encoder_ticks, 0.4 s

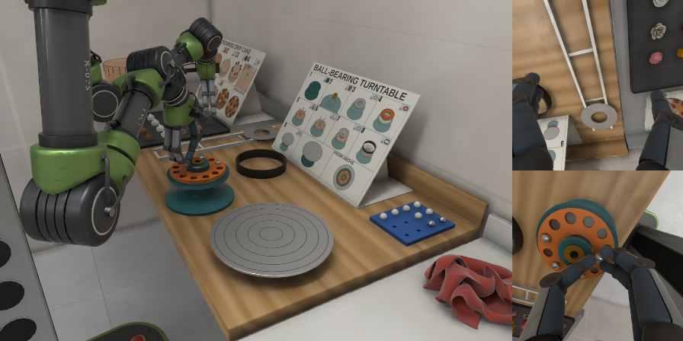R joints -46 -22 140 -15 -80 -160, 295 -43 127, 1 -1 -100, -92 -40 0, 4, tips 0 -11 145, 12 11 147, -12 9 146. L joints 0 10 109 -36 -98 -126, 533 281 131, 0 -1 -100, 42 91 -1, 126, tips 0 86 139, 12 -85 140, -12 -85 140. Torso joints 662. Base. Camera -58 -837 522, 51 73 -45, 82 -57 0
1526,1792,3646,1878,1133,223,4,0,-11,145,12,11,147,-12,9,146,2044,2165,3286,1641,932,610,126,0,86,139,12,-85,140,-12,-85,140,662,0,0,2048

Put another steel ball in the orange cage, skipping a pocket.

1479,1777,3618,1900,1183,214,0,0,-5,142,12,4,144,-12,5,144,2044,2165,3286,1641,932,610,126,0,86,139,12,-85,140,-12,-85,141,662,0,0,2048
